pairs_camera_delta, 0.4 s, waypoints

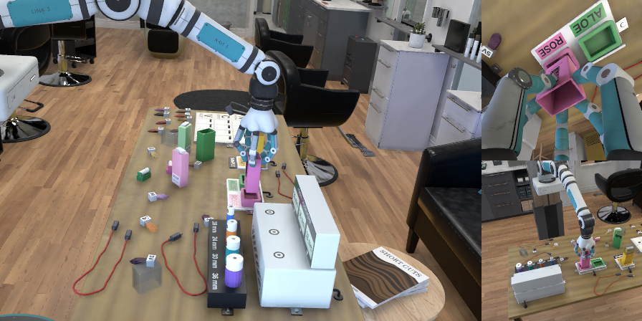R 42 -8 1392, -10 91 40, 99 4 14, 34, tips 0 -27 146, 34 -11 146, 13 20 146, -14 20 146, -32 -11 146. Camera 703, 8 -91 -41

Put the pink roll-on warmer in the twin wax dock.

position x=+1 y=+5 z=+1 rotation rx=-0.1 ry=+2.4 rz=+0.7 grip=-15 thumb thumb_x=+0 thumb_y=+11 thumb_z=-4 index index_x=-13 index_y=+4 index_z=-5 middle middle_x=-3 middle_y=-12 middle_z=-5 ring ring_x=+2 ring_y=-13 ring_z=-6 little little_x=+15 little_y=+5 little_z=-6
